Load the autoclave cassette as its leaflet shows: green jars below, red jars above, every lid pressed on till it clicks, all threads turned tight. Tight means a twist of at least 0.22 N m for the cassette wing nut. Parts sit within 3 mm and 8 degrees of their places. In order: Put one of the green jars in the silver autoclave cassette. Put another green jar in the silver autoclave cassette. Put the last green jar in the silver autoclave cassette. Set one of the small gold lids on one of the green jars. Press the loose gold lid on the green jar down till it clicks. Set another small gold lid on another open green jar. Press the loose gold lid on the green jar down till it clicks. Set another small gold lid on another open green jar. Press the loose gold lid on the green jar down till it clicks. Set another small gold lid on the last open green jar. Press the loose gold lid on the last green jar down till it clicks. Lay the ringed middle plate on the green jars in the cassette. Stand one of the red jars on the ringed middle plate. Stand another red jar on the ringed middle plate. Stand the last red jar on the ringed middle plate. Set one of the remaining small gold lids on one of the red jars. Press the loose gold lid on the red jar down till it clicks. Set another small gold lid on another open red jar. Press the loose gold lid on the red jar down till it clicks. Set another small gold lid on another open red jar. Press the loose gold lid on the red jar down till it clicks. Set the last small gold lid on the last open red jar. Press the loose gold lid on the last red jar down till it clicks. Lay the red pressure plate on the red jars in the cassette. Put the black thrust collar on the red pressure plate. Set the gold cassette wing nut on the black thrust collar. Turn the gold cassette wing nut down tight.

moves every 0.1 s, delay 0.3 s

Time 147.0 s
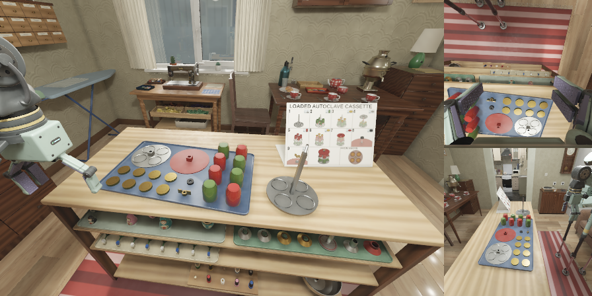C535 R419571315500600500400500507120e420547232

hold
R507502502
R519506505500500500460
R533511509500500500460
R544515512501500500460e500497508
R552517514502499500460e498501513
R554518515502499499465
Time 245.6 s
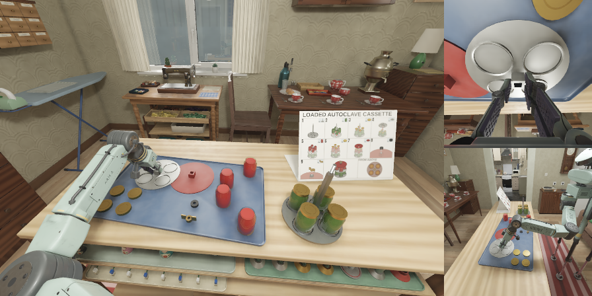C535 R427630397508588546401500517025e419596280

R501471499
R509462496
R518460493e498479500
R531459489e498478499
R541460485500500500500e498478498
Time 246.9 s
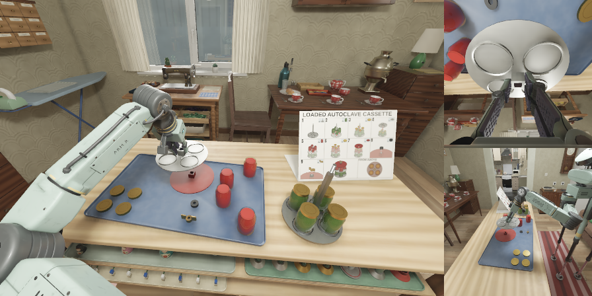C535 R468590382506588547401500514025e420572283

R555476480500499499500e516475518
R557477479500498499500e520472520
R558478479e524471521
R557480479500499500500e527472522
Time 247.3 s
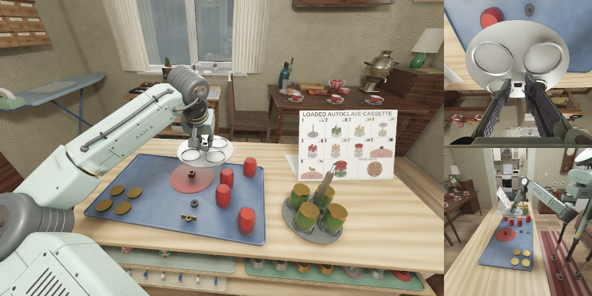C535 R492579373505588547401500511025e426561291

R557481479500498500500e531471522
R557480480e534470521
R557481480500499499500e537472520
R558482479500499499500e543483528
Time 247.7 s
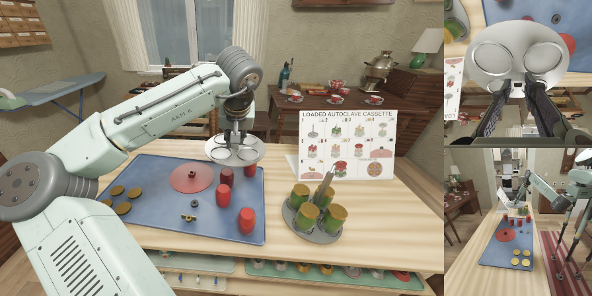C535 R517571364503588547400500508025e438549300

R558487479500499500500e547487528
R558491480501499500500e548486523
R559496478501499500500e552493525
R558501478e552495522
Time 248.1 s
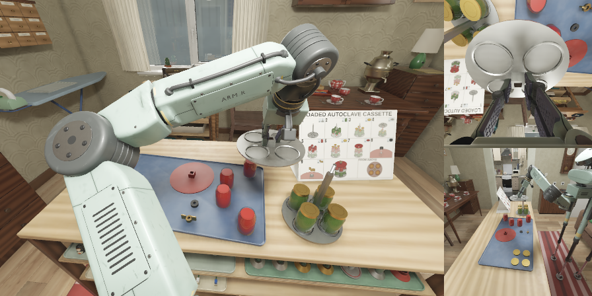C535 R542564356503589546400500506025e456539311

R554508481500500499500e548493514
R549510482e545499513
R536509487e536510515
R525507491e526509511
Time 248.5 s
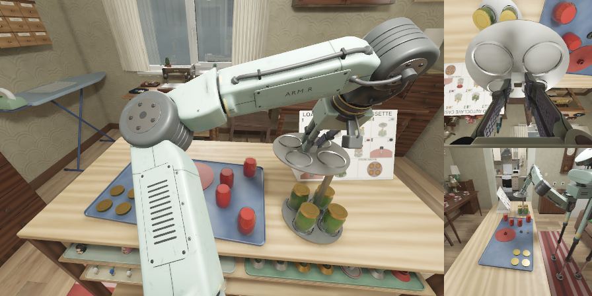C535 R567565347502588547400499504025e479536320

R511504496500500500500
hold
hold
hold
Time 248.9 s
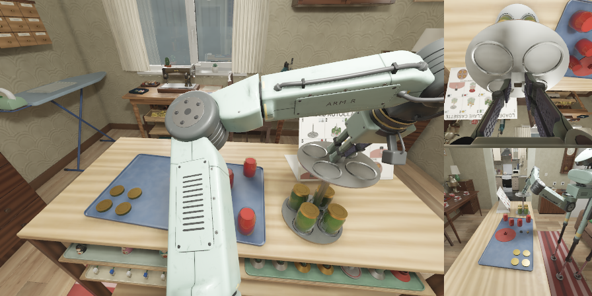C535 R578568342502588547400500504025e491538324

R500502500
R500505500
R500508500
R500510500
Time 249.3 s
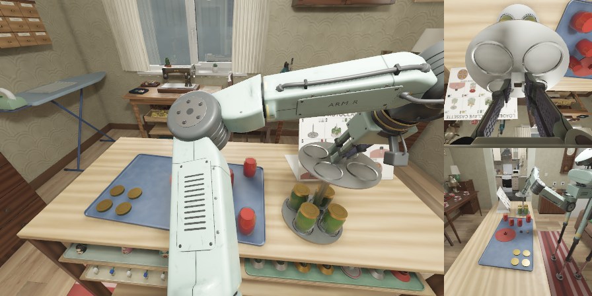C535 R578569343502588547400500504025e491539324

R500511500
R499511500
R499509500
R500505499
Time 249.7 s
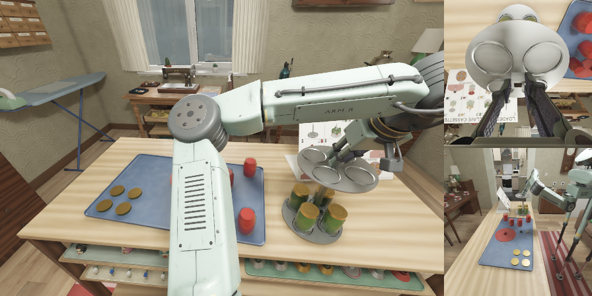C535 R578573343502588547400500504025e490541325

R500502499
hold
R500499500
hold
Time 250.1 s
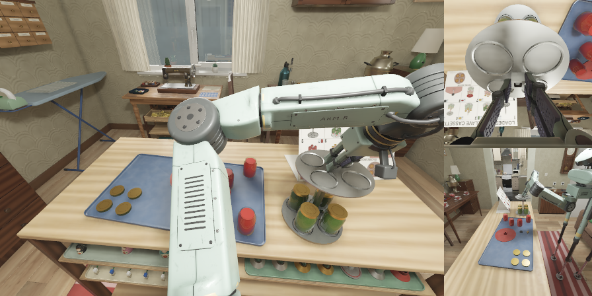C535 R578576343502588547400500504025e490542326

hold
R500500499
R500502499
R500506500
R500508500
R500511500
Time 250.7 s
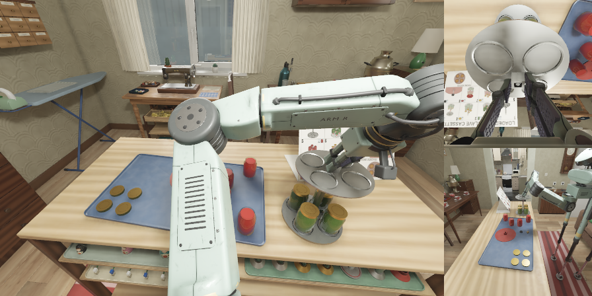C535 R578577343502588547400500504025e490543326

R500515500e498504501
R500520499e497506502
R500525499e498509504
R500529500e498511505
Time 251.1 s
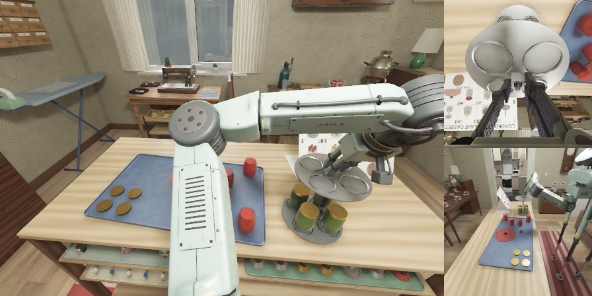C535 R578581343502588547400500504025e489545327

R500531500
R500530499
R500527499
R500521499
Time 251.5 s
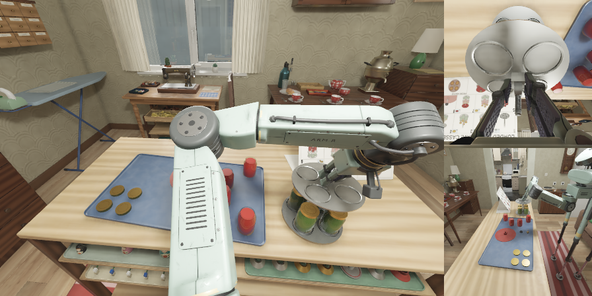C535 R578593343502588547400500504025e488549329

R500515500
R500509500
R500505499
hold
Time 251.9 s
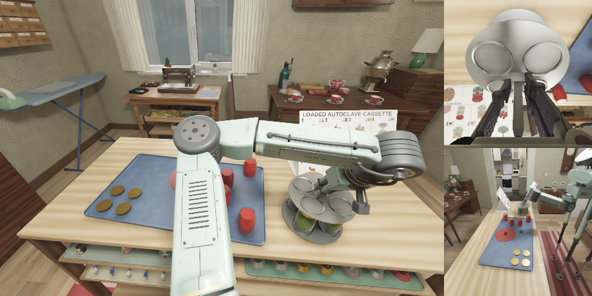C535 R578604343502588547400500504025e488554331

hold
R499500500500499499500
hold
hold
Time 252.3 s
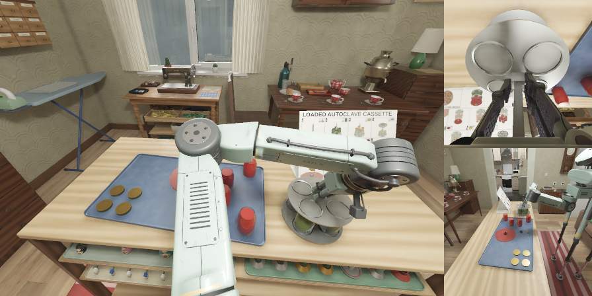C535 R579606343501588547400499505025e489555331

R500501500500500499512
hold
hold
hold
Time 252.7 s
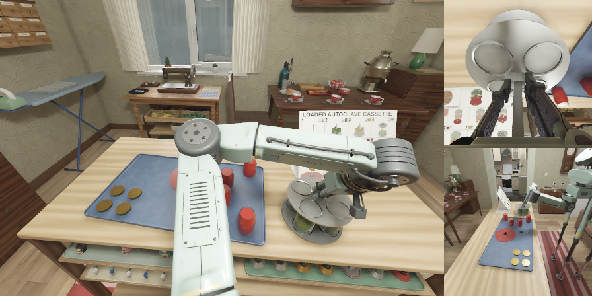C535 R578606343501588547400499504025e489555331

hold
hold
R500488494e501491497
R500475487e502483494
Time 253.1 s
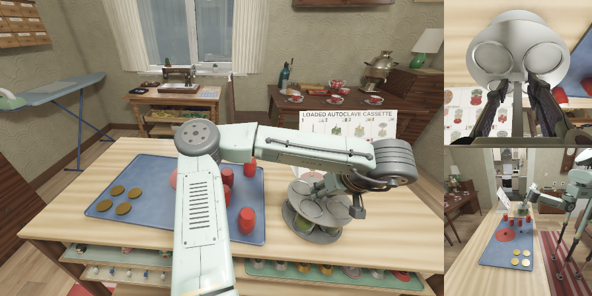C535 R578607343502588547400500504037e488555331

R499461480e504478492
R498455476e504477491
R493460478499500501500
R486471482498500501531
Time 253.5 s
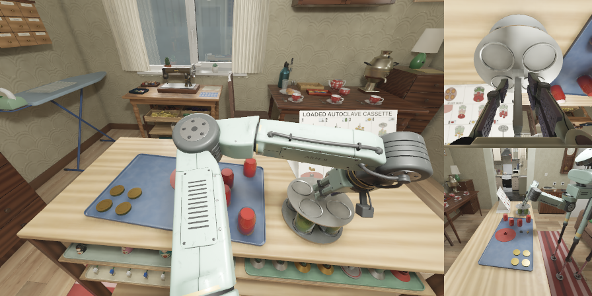C535 R578597338502588547400501504037e489549329

R473484488495501501500
R462495491491502501500
R452505495488503501500e451518494
R448514498486503501500e442514485
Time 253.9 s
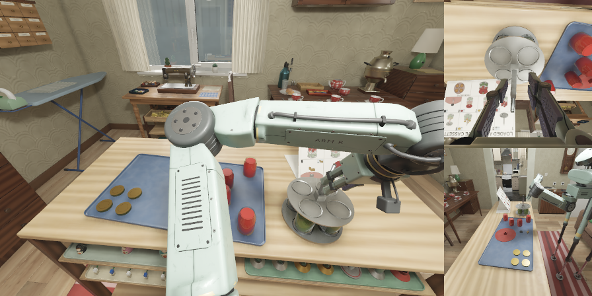C535 R572584330502590544400500505045e485545326

R447521501484504502500e442518482
R449525504484504502500e446518478
R451528508484504502500e452516475
R450530509484504503500e456513473
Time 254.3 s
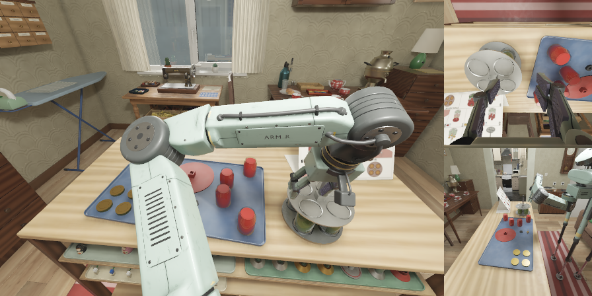C535 R550589328503597526401500510068e462552321

R454529509487503502500e465516477
R460527509491502502500e471513479
R471521507e480501480
R481514504499500501500e487498485
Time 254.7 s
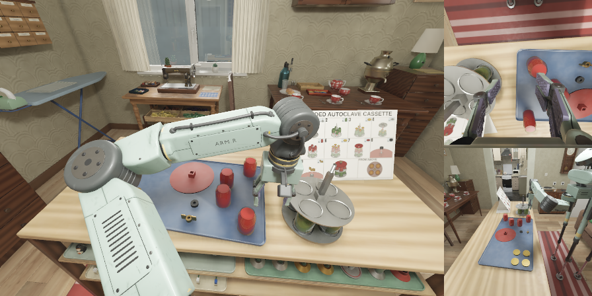C535 R529601332501600504401501516068e442559310

R490507502e493500492
hold
hold
R500499500
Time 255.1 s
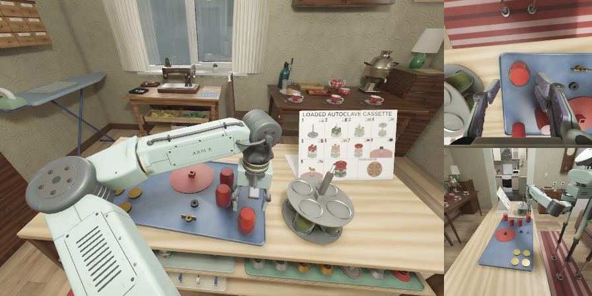C535 R520608334500600500401500517068e436560304

R500501500
R500512500
R500523500
R500527500
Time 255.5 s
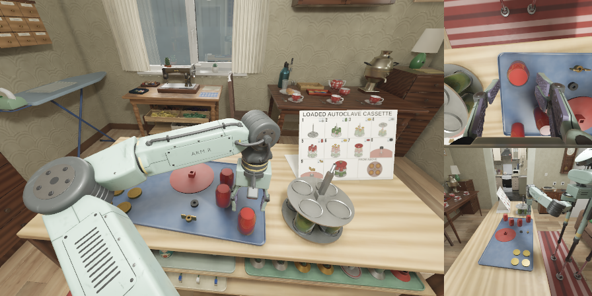C535 R520608334500600500401500517068e436560304

R500527500
R500523500
R500519500e498506500
R500513500
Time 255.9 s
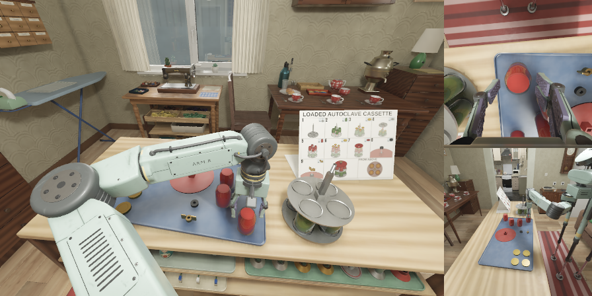C535 R520619334500600500401500517068e435566305

R500507500
R500503500
R500501500
hold
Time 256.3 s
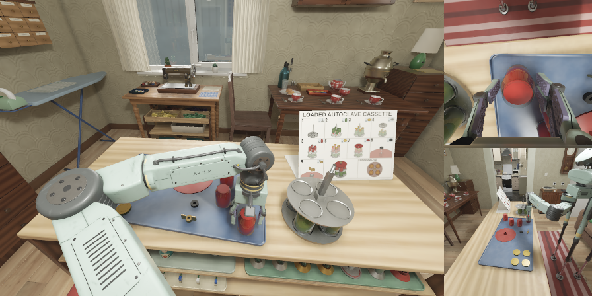C535 R520625334500600500401500516068e435568305

R500500500500500500460
R500500500500500500460
R500500500500500500460
R500500500500500500460
R500500500500500500460
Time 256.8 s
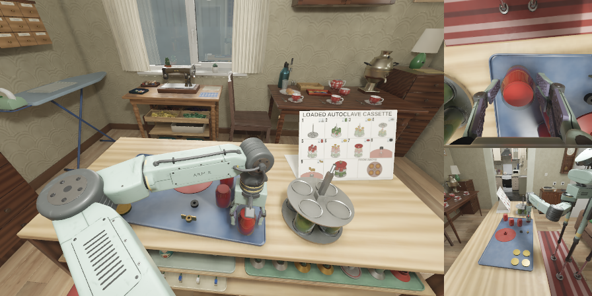C535 R520625334500600500401500516066e435569305

R500500500500500500490
R500500500500500500490
R500500500500500500490
hold
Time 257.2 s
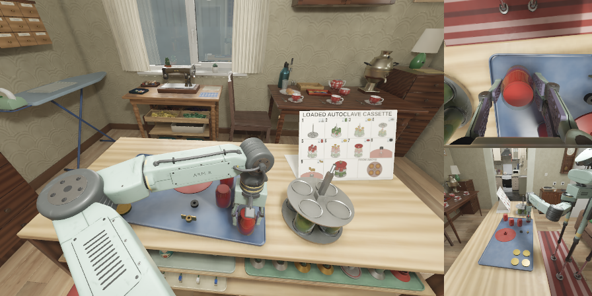C535 R520625334500600500401500516057e435569305

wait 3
R500486500
R500471500
R501457500
R505451500e507475500
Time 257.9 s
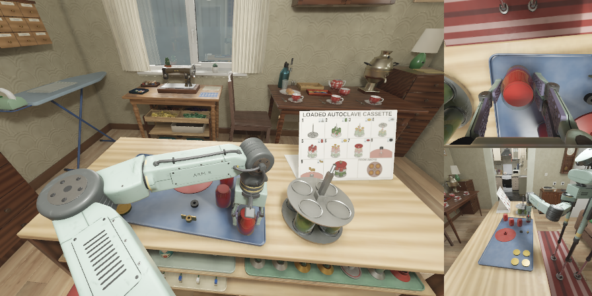C535 R520625334500600500401500516057e435568305

R515453500e516472507
R527461500e525474515
R541470501e535475522
R551475501e544476526
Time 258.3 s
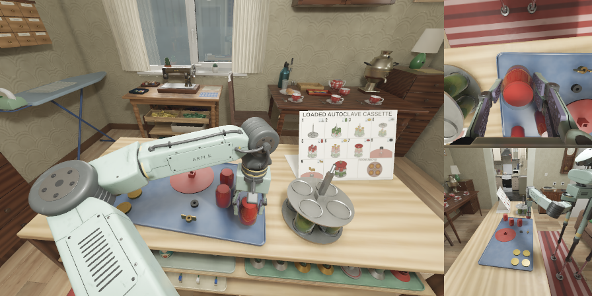C535 R522606334500600500401500516057e439558305

R556483501e549480526
R557490502e550485524
R556497502e549490522
R550502501
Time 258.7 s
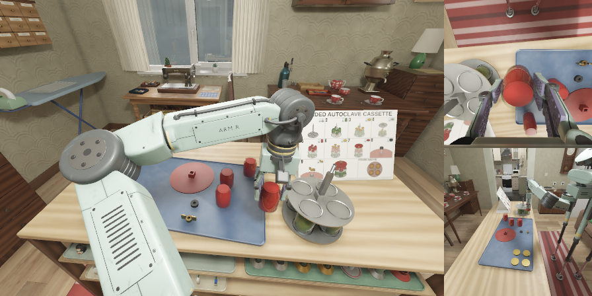C535 R540594334499600500401499517057e456548316

R539504500e535507517
R526504500e524515514
R512502501e511511508
hold
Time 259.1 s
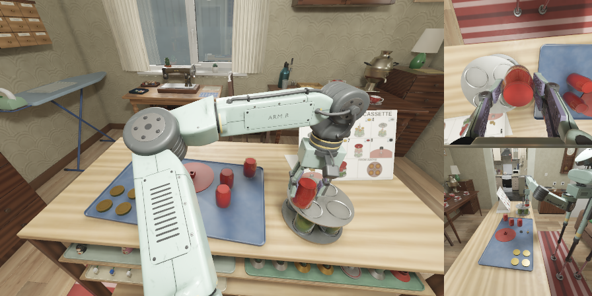C535 R563593335499600500401499517057e476547325

hold
hold
R500505500
R500511499
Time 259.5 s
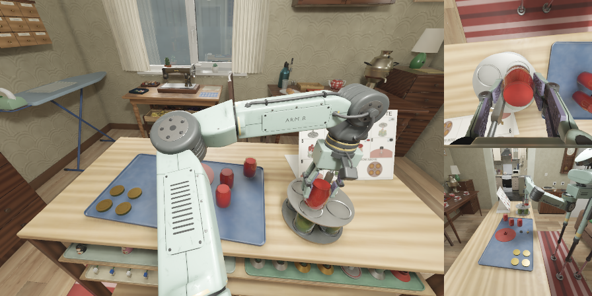C535 R568594335500600500401500516057e479549327

R500513499
R500510500
R500507500
R500504500
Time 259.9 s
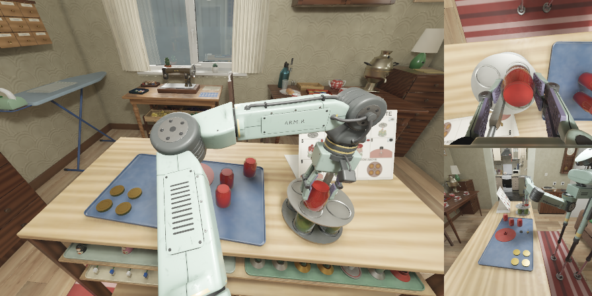C535 R568598335500600500401500516057e479551327

hold
R500500500
hold
hold
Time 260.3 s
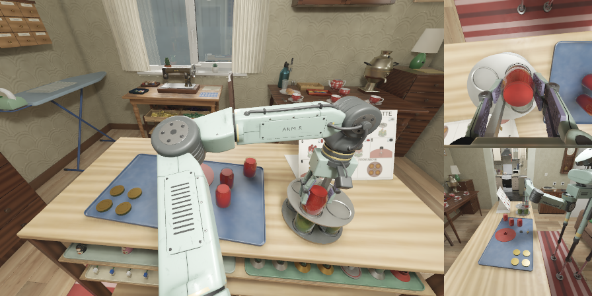C535 R568601335500600500401500516057e479552328

R500500500500500500511
hold
hold
hold
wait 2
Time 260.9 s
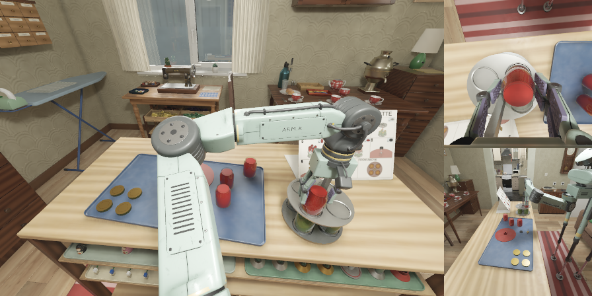C535 R568601335500600500401500516068e479552328

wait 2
R500486500
R500470500
R499458500e503479492
R495455501
R485464505
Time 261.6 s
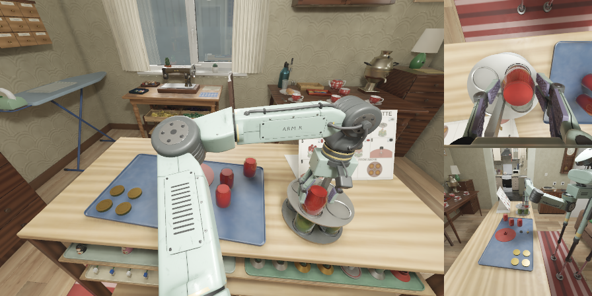C535 R568596335500600500401500516068e479550327

R474477510500499500500
R461492515500498500500
R450503519500497500500e459509488
R445513520499497500500e455514486
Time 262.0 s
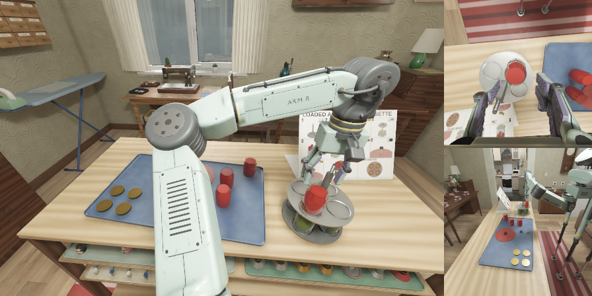C535 R563580336500600500401500516068e476544323

R445520520499497501500e457518485
R447526520500496501500e460523485
R449529520500496501500e462514479
R450531519500496501500e464506474
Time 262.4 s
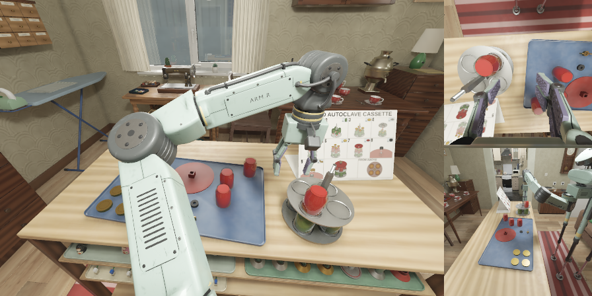C535 R542582344501600500401501512068e457550318

R450533519500496500500e467512476
R454532517500497500500e472520481
R457531516e476520483
R467524512501499501500
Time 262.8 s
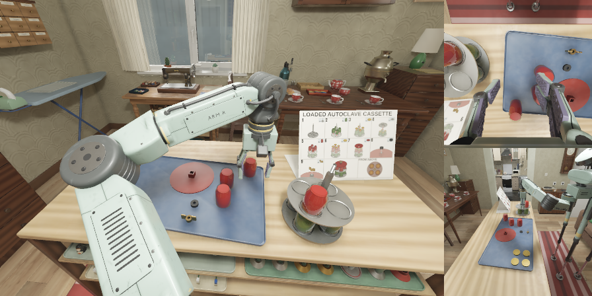C535 R520595353500600500400500506068e442556308

R479515508
R490508504
hold
hold
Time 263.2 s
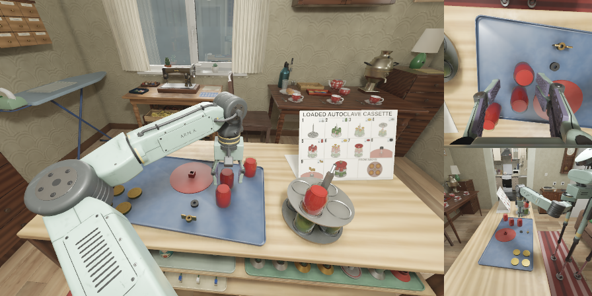C535 R503607359500600500400500504068e434563302

hold
R500512500
R500524500
R500529501
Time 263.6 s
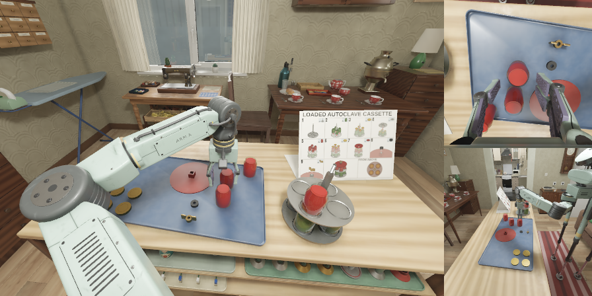C535 R502608359500600500400500504068e434564302

R500526500
R500522500e497510499
R500519500e498506499
R500513500
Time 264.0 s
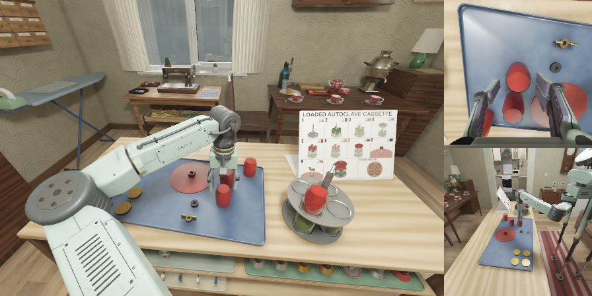C535 R502618360500600500400500504068e433570303

R500508500
hold
hold
R500500500500500500460
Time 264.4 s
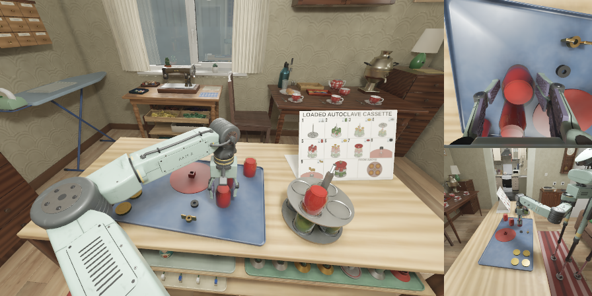C535 R502625360500600500400500504068e432572302

R500500500500500500460
R500500500500500500460
hold
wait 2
R500500500500500500460
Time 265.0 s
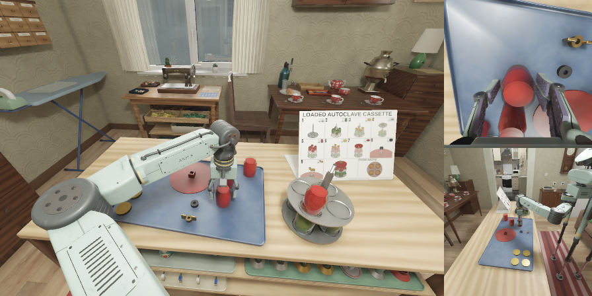C535 R502625360500600500400500504068e432573302

R500500500500500500460
R500500500500500500490
R500500500500500500490
R500500500500500500490
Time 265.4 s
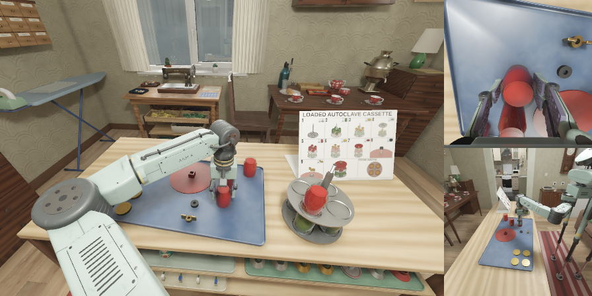C535 R502625360500600500400500504057e432573302

hold
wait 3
R500485500
R500469500
R502456500e506476501
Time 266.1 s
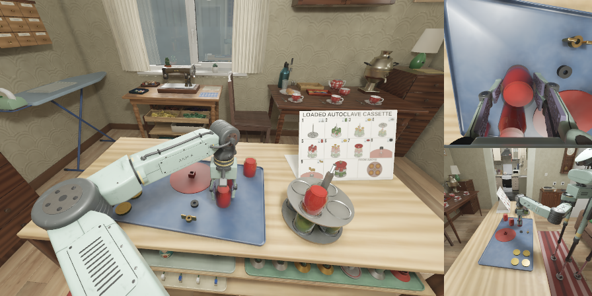C535 R502625360500600500400500504056e432573302

R507451499e509473503
R520455498e516475510
R534464497e523478517
R547471497e531479523
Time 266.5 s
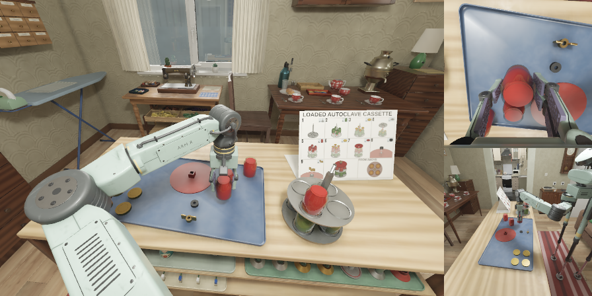C535 R503609359500600500400500504056e434564303

R555477497e537481526
R560483496e541483526
R563487497e545486526
R563493497e547490524
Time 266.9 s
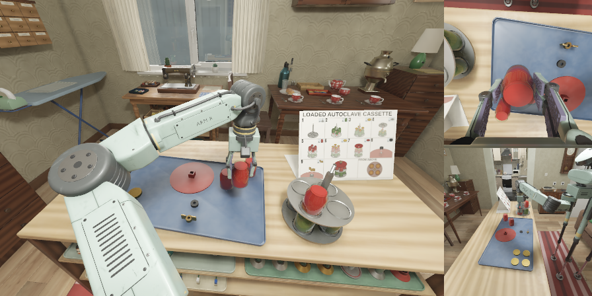C535 R522596358499600500400499504056e447555312

R564497497e550493523
R559502497e546495518
R554504497e543498515
R541505497e533501510
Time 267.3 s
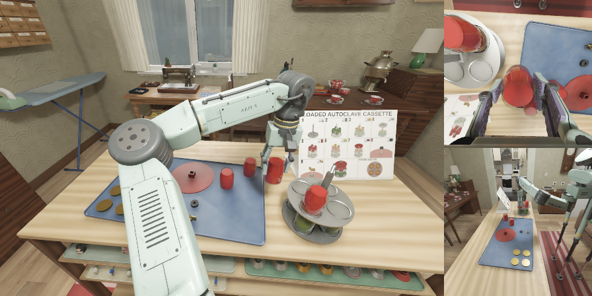C535 R549592357499600500400499504056e468550323

R527504498e522502506
R513501500e510502503
Re502500501
hold
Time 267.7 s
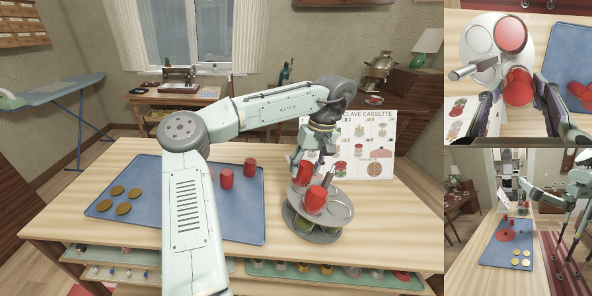C535 R568594355499600500400499504056e484549328

hold
hold
hold
R500506500
